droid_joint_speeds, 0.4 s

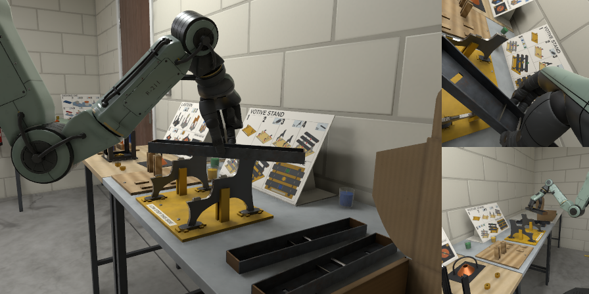R joints 14 15 120 32 -107 -55, 575 -16 202, 18 -11 -98, 58 81 1, 45, tips 20 25 149, 31 88 150, 9 89 150, -13 51 67. Torso joints 750. Base. Camera 292 -689 329, 37 91 -18, 93 -38 1

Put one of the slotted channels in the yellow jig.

[-0.36, -0.55, 0.68, -0.59, 0.18, 0.71, 0.74, 0.000, 0.000, 0.000, 0.000, 0.000, 0.000, 0.000, 0.000, 0.000, 0.000, 0.000, 0.000, 0.000, 0.000, 0.000, 0.000]
